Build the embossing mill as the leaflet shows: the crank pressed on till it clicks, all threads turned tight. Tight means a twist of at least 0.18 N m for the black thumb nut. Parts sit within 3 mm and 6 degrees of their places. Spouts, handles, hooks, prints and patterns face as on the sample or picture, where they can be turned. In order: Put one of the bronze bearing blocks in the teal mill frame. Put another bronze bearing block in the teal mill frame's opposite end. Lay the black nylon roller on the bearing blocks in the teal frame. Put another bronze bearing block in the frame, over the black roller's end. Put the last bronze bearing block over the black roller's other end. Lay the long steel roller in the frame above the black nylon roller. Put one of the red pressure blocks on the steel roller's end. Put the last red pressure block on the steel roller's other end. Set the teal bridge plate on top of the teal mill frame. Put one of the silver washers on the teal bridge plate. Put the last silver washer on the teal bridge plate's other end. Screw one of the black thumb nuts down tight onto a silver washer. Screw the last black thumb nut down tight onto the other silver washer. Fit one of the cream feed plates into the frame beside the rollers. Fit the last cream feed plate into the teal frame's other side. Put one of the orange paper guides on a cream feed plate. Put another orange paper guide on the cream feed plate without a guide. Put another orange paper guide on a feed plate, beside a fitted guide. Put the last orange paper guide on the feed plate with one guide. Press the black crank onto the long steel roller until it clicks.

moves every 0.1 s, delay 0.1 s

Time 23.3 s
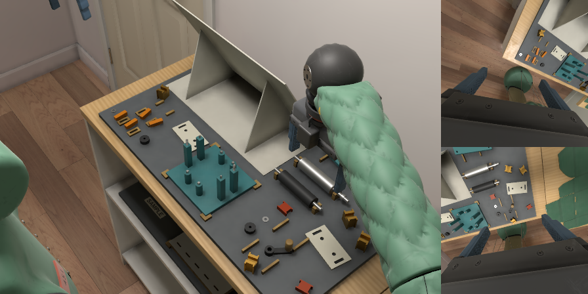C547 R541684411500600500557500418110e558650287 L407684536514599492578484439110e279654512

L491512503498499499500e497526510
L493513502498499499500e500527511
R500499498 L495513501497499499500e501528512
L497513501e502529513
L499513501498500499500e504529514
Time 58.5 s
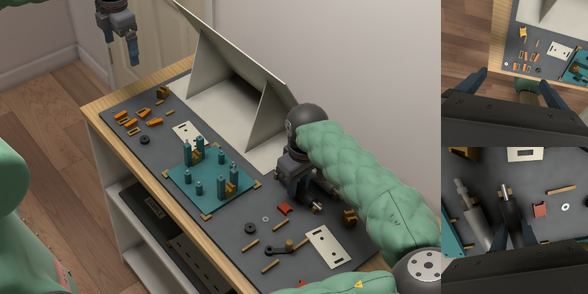C547 R543750450500600500421500439029e564655331 L437704525500600500561500421110e319688547

hold
hold
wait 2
R498489499e498496505
R495478500e496491504
R484468502e494486506
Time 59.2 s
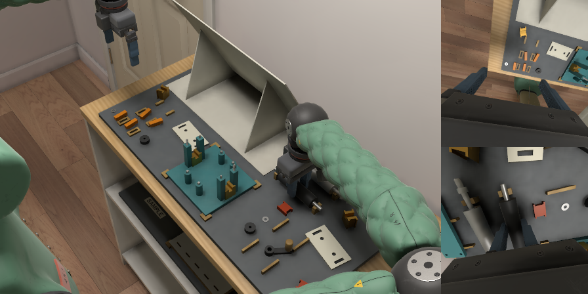C547 R543749450500600500421500439029e564654331 L437704525500600500561500421110e319688547

R472464504e493484510
R462466507e492483516
R455471509501500501500e491483520
R452473510
R452473509
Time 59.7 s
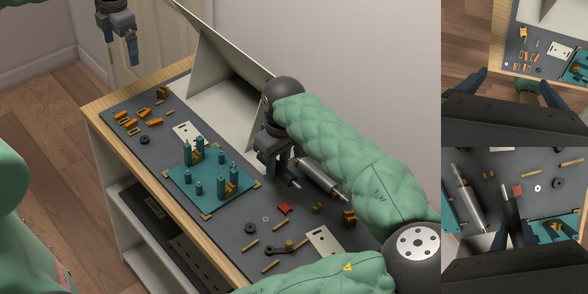C547 R527733454500600501421501439029e560644335 L437704525500600500561500421110e319687547

R451473509
R450473510501500501500e486483526
R449476510e484483528
R453485509e486488529
R465509506e494500529
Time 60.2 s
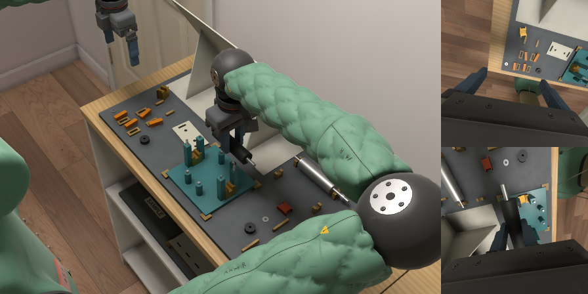C547 R502720459499600502421501439029e552634346 L437704525500600500561500421110e320688547

R481533503501500501500e502513525
R493543500e506521521
R498538499e506520517
R499527499
R499518498
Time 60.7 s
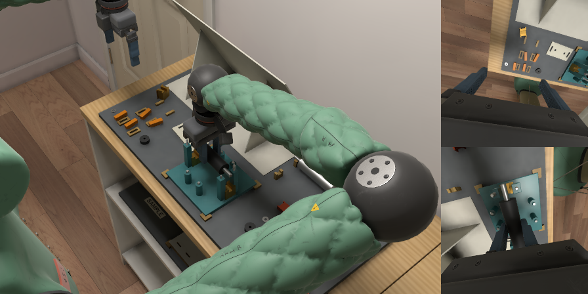C547 R492734462498600502421500439029e552637356 L438704525500600500561500421110e320687547

R499508498
R500501499
hold
hold
hold
hold
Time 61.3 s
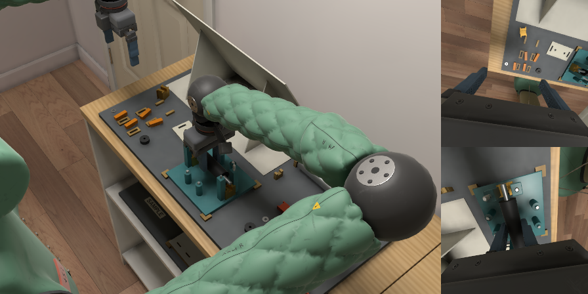C547 R492739462498600503421500439029e552639358 L437704525500600500561500421110e320687547

hold
R500500498
R500502498
R500502498
R500501498
R500500498
R500500498500501500500
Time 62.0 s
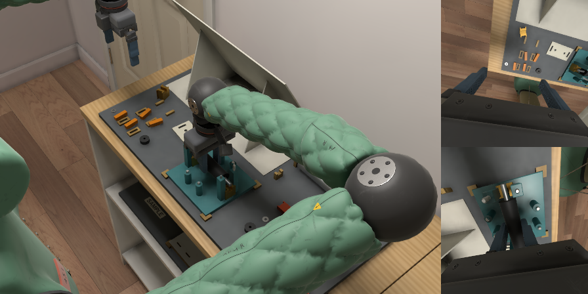C547 R492740461498600503421500439029e553640358 L437704525500600500561500421110e320687547

R500501498499501500500
R500503498498500499500
R500504499498500498500
R500504499499500499500
R499504499
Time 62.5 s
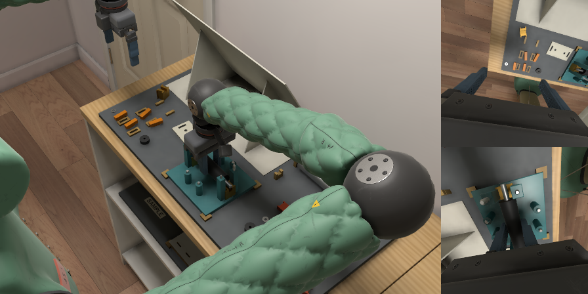C547 R492742461500600500420500440029e552640360 L437704525500600500561500421110e320687547

R499505498
R500505498
R500504499
R500503499
hold
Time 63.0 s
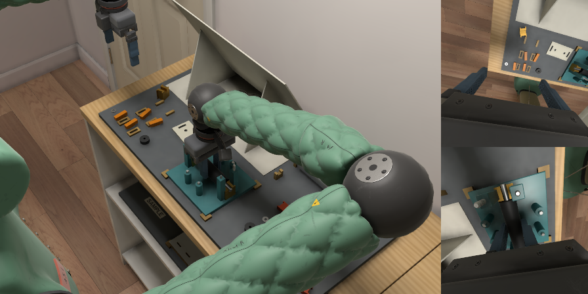C547 R492745461500600500420500440029e553642361 L437704525500600500561500421110e320687547

hold
R500498499
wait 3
R499499499500500500510
R499499499500500500509
hold
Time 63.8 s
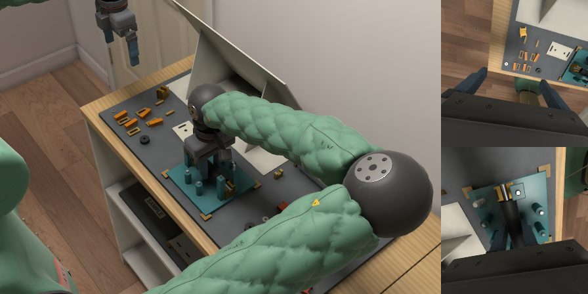C547 R492745461500600500420500440029e553642361 L437704525500600500561500421110e320687547

hold
R500499498
hold
hold
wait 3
R500488499
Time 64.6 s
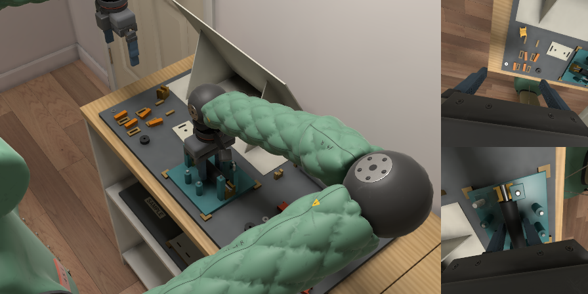C547 R492745461500600500420500440038e553642361 L437704525500600500561500421110e320687547

R499477499
R499463499
R501455497e495484489
R510454489500502500500e497483477
R520463478500504500500
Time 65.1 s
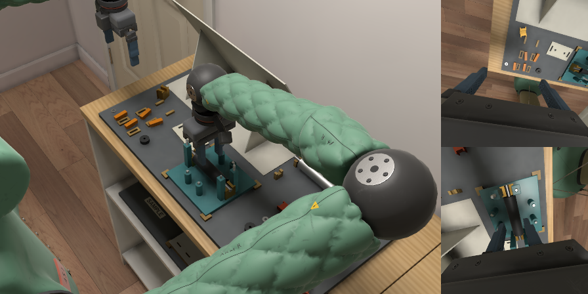C547 R492730461500600500420500440038e551637356 L437704525500600500561500421110e320687547

R530483468500506500500
R537502462500507500496e513509458
R542512462500508500500e514513457
R544513465500508500500e512515459
R546513470500508500500e511517463
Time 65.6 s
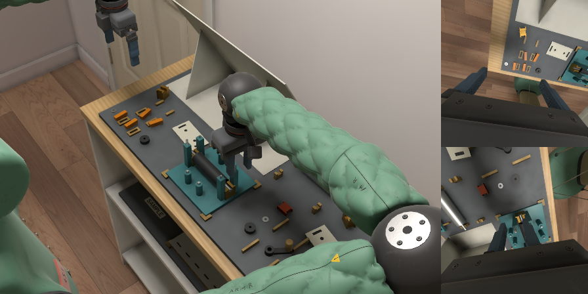C547 R513727442499600500413500451034e557637328 L438704525500600500561500421110e320687547

R548512475500507499500e510518468
R551511480500507499500e509518473
R553511483500508500500e507517478
R555510487500508500500
R556509490500508499500
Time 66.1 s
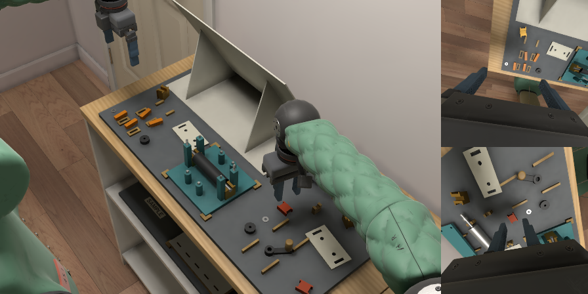C547 R537733433499600500407500462034e560644314 L437704525500600500561500421110e319687547

R555509491500508499500
R553509492500508499500
R547509493500507499500e504512498
R539509494500505500500e503508502
R527508496500503500500e504509504
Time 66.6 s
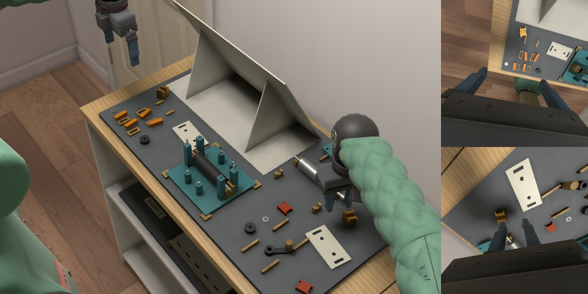C547 R564739429500600500403500475034e562651306 L437704525500600500561500421110e319688547

R516508497500502499500e504508505
R507506498
hold
hold
hold
hold
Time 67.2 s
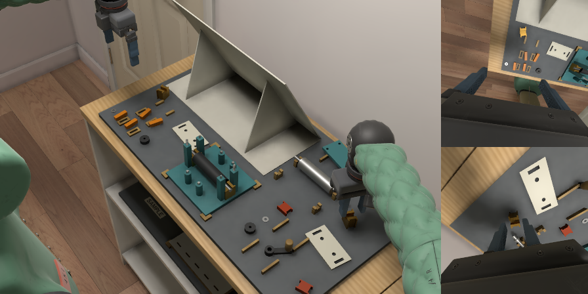C547 R570742429500600500403500478034e563653306 L437704525500600500561500421110e319688547

hold
R500503498500501500500
R499508498500502500500
R499512498
R500514499
R500510499
hold
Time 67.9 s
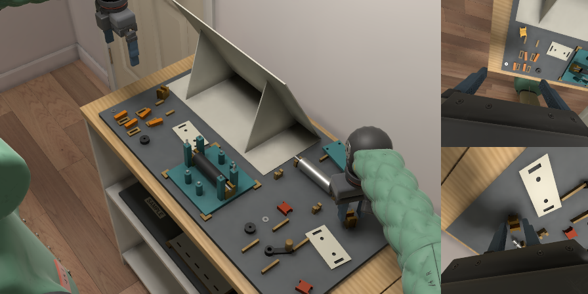C547 R570747429500600500402500479034e564656307 L437704525500600500561500421110e319688547

R499499499
R499499499500500500466
hold
hold
hold
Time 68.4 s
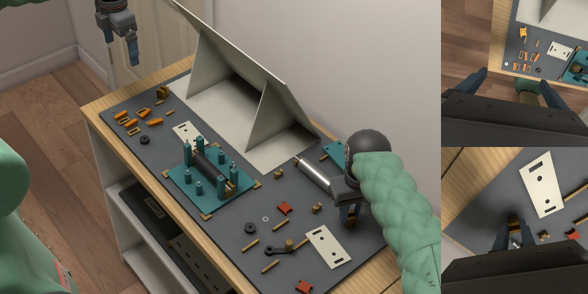C547 R570748429500600500402500479021e564656307 L437704525500600500561500421110e319688547

hold
hold
R494491500500493500500
R485483503500485500500
R472477507499474501500e498491512
R461476510498467501500
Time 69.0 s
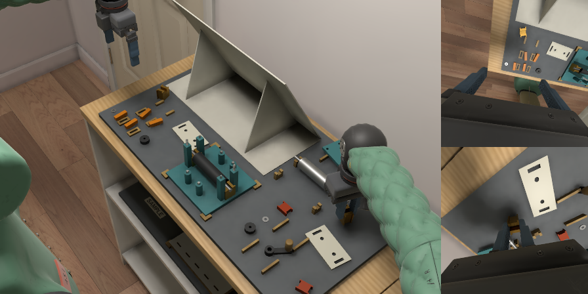C547 R566744430500600500406500465021e564655307 L438704525500600500561500421110e319688547

R454475513498462501500
R452477513499460501500
R451477513499459502500e499494524
R450476512498459503500e498492528
R451476513498460503500e498493530
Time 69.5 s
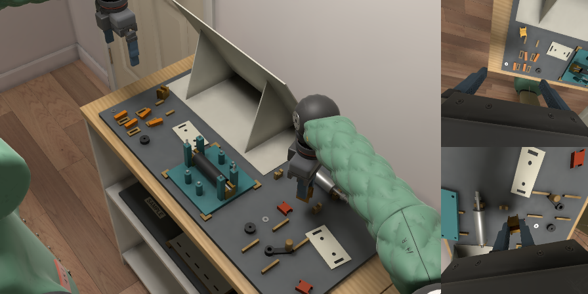C547 R542732437500600496452497412021e563650316 L437704525500600500561500421110e319688547

R452477513498460503500e498495531
R451476513499459503500e497496533
R450476513499459503500e497497534
R450477513499459503500e496499538
R452483512498461503500e497501538
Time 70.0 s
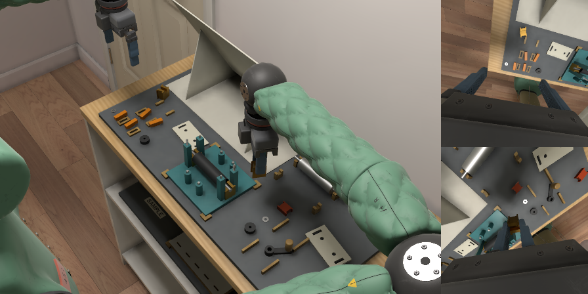C547 R516720445500600493524493403021e561646330 L437704525500600500561500421110e319687547

R463499510499470503500e499508533
R475515506499479503500e502514527
R487521502499489502500
R496518500
R499509498
